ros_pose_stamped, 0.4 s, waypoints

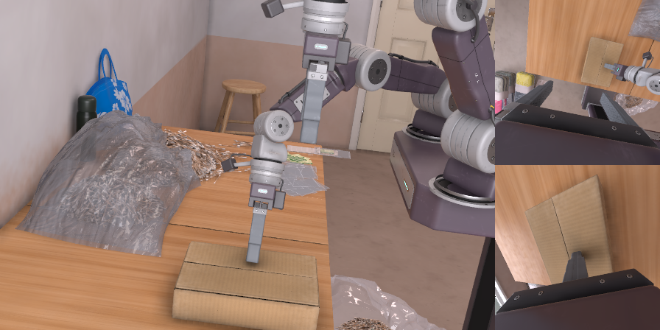R 456 240 84, 3 39 -92, 0 -92 -39, 0. L 389 401 414, 0 0 -100, 0 -100 0, 110. Camera 427 1375 685, 5 -94 -34, -99 -9 10
right_pose: {position: {x: 0.4560, y: 0.2399, z: 0.0842}, orientation: {x: -0.980, y: 0.001, z: -0.016, w: 0.199}}
right_gripper: {position: 0.0000}
left_pose: {position: {x: 0.3891, y: 0.4012, z: 0.4136}, orientation: {x: 1.000, y: 0.000, z: -0.001, w: 0.001}}
left_gripper: {position: 0.1100}

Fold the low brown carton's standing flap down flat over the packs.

right_pose: {position: {x: 0.4308, y: 0.2139, z: 0.1513}, orientation: {x: -0.980, y: 0.001, z: -0.017, w: 0.199}}
right_gripper: {position: 0.0465}
left_pose: {position: {x: 0.3890, y: 0.4013, z: 0.4138}, orientation: {x: 1.000, y: 0.000, z: -0.001, w: 0.000}}
